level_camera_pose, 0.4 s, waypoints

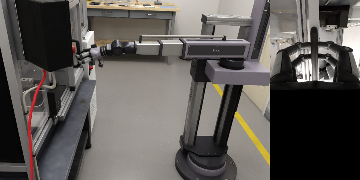R -319 483 1347, -96 28 -2, 2 0 -100, 14, tips 18 -16 129, 18 14 129, -18 13 129, -18 -15 130. Camera 805, 2 45 89, 100 -4 0
R420621587404528498502500400014t500500500i500500500m500500500r500500500

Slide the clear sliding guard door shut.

R421621547404527498502500400000t500504498i500491495m500494497r500509495
